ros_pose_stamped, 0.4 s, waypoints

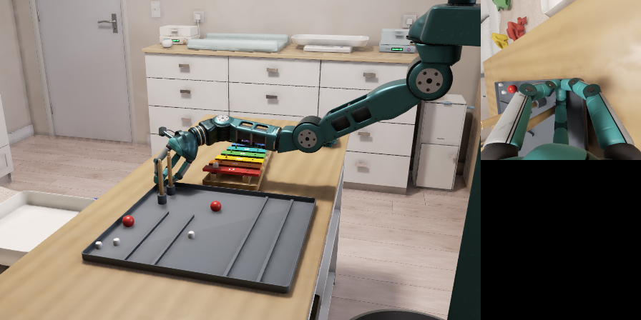R 720 299 814, 32 59 -74, -35 -65 -67, 0, tips 0 -8 152, 7 4 152, -7 4 153. Base. Camera -135 1293 1366, 48 -80 -35, -86 -51 0
pose: {position: {x: 0.7202, y: 0.2992, z: 0.8137}, orientation: {x: -0.905, y: 0.227, z: -0.087, w: 0.348}}
gripper: {position: 0.0000}
thumb: {thumb_x: 0.0000, thumb_y: -0.0081, thumb_z: 0.1521}
index: {index_x: 0.0067, index_y: 0.0038, index_z: 0.1523}
middle: {middle_x: -0.0066, middle_y: 0.0038, middle_z: 0.1529}
base: {forward: 0.0000, left: 0.0000, turn_left: 0.000}

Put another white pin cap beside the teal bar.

pose: {position: {x: 0.7158, y: 0.2953, z: 0.8124}, orientation: {x: -0.906, y: 0.227, z: -0.086, w: 0.347}}
thumb: {thumb_x: 0.0000, thumb_y: -0.0043, thumb_z: 0.1510}
index: {index_x: 0.0027, index_y: 0.0009, index_z: 0.1500}
middle: {middle_x: -0.0026, middle_y: 0.0008, middle_z: 0.1499}
